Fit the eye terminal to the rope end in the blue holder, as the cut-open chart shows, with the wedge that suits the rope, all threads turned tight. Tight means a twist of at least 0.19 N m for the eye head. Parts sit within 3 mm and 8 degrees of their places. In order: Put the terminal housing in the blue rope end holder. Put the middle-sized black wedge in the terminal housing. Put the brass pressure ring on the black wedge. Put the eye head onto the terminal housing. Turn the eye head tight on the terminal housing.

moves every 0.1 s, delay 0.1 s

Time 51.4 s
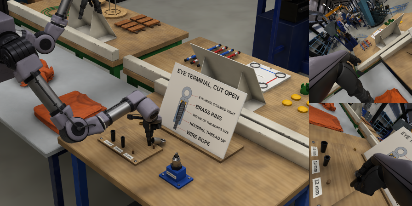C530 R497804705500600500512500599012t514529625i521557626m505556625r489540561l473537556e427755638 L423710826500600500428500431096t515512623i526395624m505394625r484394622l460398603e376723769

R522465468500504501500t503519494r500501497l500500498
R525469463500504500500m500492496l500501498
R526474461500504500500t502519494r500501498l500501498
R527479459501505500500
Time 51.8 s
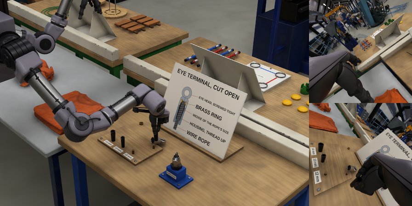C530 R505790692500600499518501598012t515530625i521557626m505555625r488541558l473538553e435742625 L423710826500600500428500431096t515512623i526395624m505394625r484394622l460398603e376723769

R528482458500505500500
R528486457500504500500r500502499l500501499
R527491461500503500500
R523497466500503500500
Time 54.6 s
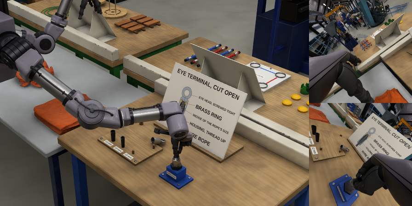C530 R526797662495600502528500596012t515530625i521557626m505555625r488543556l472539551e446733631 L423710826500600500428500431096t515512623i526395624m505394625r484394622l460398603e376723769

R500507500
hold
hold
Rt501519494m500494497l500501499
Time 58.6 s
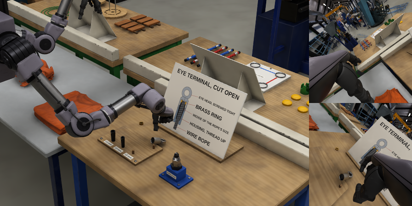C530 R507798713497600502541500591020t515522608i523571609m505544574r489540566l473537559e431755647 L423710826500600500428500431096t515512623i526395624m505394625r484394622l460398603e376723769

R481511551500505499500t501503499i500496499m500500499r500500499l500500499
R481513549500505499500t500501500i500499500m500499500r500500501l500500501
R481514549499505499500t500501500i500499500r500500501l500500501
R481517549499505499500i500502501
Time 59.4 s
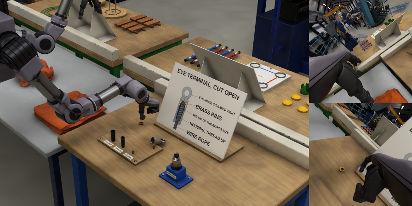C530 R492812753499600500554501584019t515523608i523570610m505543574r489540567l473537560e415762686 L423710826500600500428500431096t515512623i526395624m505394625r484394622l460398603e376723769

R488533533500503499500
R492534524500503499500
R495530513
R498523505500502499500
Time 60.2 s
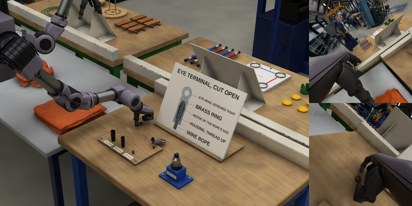C530 R487831766500600500559500581019t515523608i523570609m505544574r489540567l473537560e413757701 L423710826500600500428500431096t515512623i526395624m505394625r484394622l460398603e376723769

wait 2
R501501499
R502503499
R502504499
R501505500
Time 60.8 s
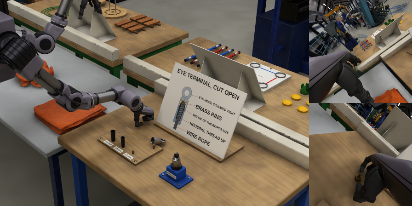C530 R487831766500600500559500581019t515523608i523570609m505544574r489540567l473537560e413757701 L423710826500600500428500431096t515512623i526395624m505394625r484394622l460398603e376723769

R500505500
R500505500
R500500500
R499499499i500501501
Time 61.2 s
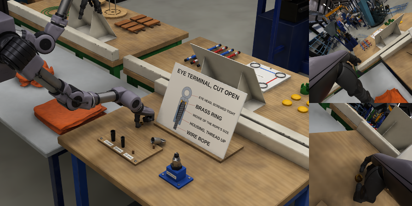C530 R488832767500600500559500581019t515523607i523569609m505544574r489540567l473537560e414756701 L423710826500600500428500431096t515512623i526395624m505394625r484394622l460398603e376723769

Ri500501501
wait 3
Rt500502500i500498500
Rt500505500i499495500
hold
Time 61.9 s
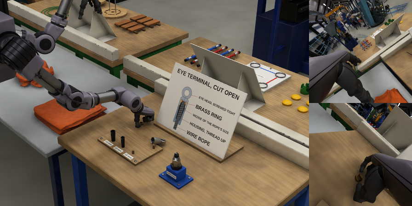C530 R487832766500600500559500581019t515523608i523570610m505544574r489540567l473537560e414756701 L423710826500600500428500431096t515512623i526395624m505394625r484394622l460398603e376723769

Ri500495500
Ri500495500
Ri500495500
Rt500502500i500495500
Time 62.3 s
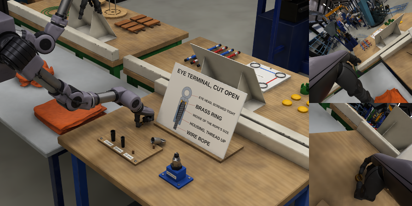C530 R487832766500600500559500581011t516528608i522563610m505544574r489540567l473537560e414756701 L423710826500600500428500431096t515512623i526395624m505394625r484394622l460398603e376723769

Rt500503500i500495500
R500501500t501500500i500499500r500500499l500500499
Rt501502499i500498498m500500498r500500498l500500498
Rt501504499i500497498m500500497r500500497l500500497
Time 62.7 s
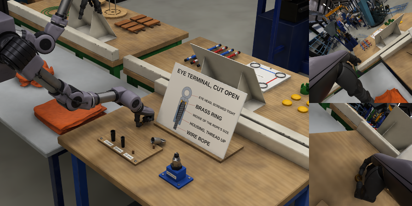C530 R487832766500600500559500581009t516528608i522559610m505544574r489540566l473537560e414756701 L423710826500600500428500431096t515512623i526395624m505394625r484394622l460398603e376723769

Rt500505498i500496498m500500497r500500497
R500501500t500505499m500500497r500500497l500500497
Ri500496499m500500497r500500497
Rm500500497r500500497l500500498
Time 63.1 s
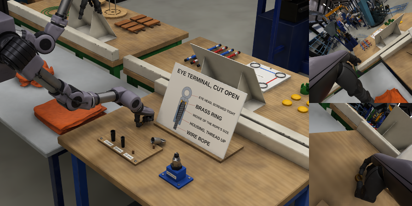C530 R487832766500600500559500581007t515529608i522559609m505544570r489540562l473538556e414756701 L423710826500600500428500431096t515512623i526395624m505394625r484394622l460398603e376723769

Rm500500497r500500497l500501498
hold
Rm500500497r500501498l500501498
hold
hold
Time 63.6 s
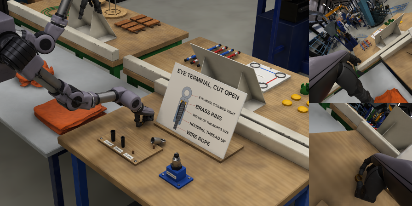C530 R487832766500600500559500581007t515529608i522559609m505544566r488541559l473539553e414756701 L423710826500600500428500431096t515512623i526395624m505394625r484394622l460398603e376723769

R499494499
R499486500
R500477500
R501470501
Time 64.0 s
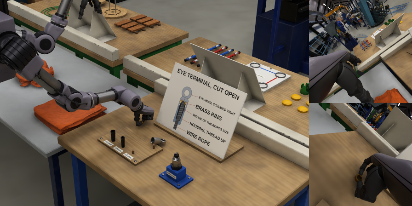C530 R487830766500600500559500581007t515529608i522559610m505544565r488541558l473539553e412757700 L423710826500600500428500431096t515512623i526395624m505394625r484394622l460398603e376723769

R500465500
R500465501
R500470500
R500477500
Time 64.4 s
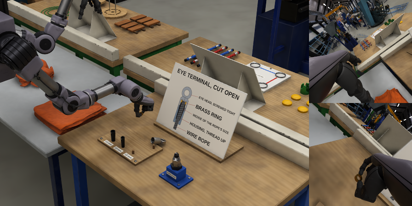C530 R487816766501600500559500581007t515530608i522559610m505544565r488541558l473539553e410759698 L423710826500600500428500431096t515512623i526395624m505394625r484394622l460398603e376723769

R500486500
R500494501
hold
R500500500
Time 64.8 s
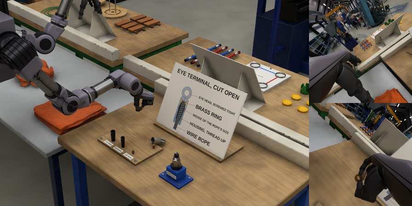C530 R487809766500600500559500581007t515530608i522559610m505544565r488541558l473539553e409759698 L423710826500600500428500431096t515512623i526395624m505394625r484394622l460398603e376723769

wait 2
B500497500
B500487500
B500473500
B500458500
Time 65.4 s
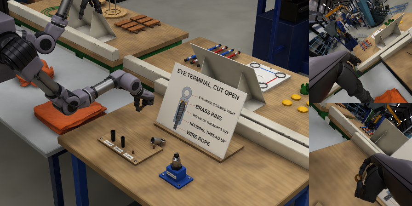C530 R488810766500600500559500581007t515530608i522559610m505544565r488541558l473539553e411759697 L424710825500600500428500431096t515512623i526395624m505394625r484394622l460398603e377723767

B500448499
B499441499
B499437499
B499438500
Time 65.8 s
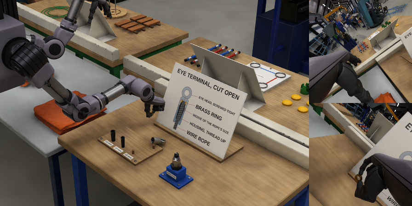C530 R503810750500600500559500581007t515530608i522559610m505544565r488541558l473539553e425759682 L438710810500600500428500431096t515512623i526395624m505394625r484394622l460398603e391723753

B500442500
B500450500
B500462500
B500475500
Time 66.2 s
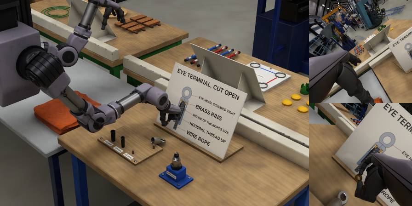C530 R520809732500600500559500581007t515530608i522559610m505544565r488541558l473539553e442759664 L456710791500600500428500431096t515512623i526395624m505394625r484394622l460398603e408723735

hold
hold
hold
hold
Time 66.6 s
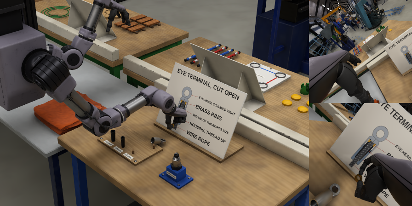C530 R524809728500600500559500581007t515530608i522559610m505544565r488541558l473539553e446759660 L460710787500600500428500431096t515512623i526395624m505394625r484394622l460398603e413723730

hold
hold
hold
R500494493
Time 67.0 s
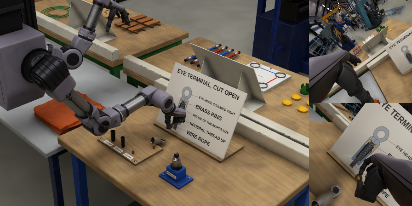C530 R524810728500600500559500581007t515530608i522559610m505544565r488541558l473539553e446759660 L459710787500600500428500431096t515512623i526395624m505394625r484394622l460398603e412723730

R501487484
R502484472
R502484463
R502485455
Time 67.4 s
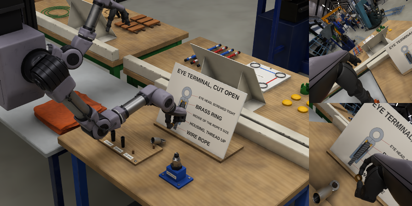C530 R524805722500600500559500581007t515530608i522559610m505544565r488541558l473539553e445762655 L460710787500600500428500431096t515512623i526395624m505394625r484394622l460398603e412723730

R502486449
R503487445
R503488446
R503490446
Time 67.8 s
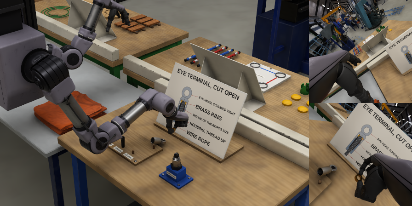C530 R525799701501600500559500581007t515530608i522559610m505544565r488541558l473539553e446767637 L460710787500600500428500431096t515512623i526395624m505394625r484394622l460398603e412723730

R503492446
R503494445
R503496447
R502500454
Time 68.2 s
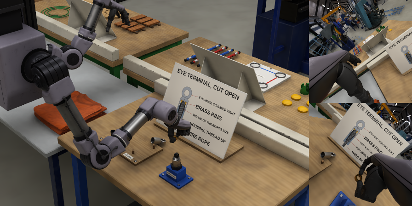C530 R526795679501600500559500581007t515530608i522559610m505544565r488541558l473539553e451765610 L460710787500600500428500431096t515512623i526395624m505394625r484394622l460398603e412723730

R502504463
R501507477
R501508486
R500506495
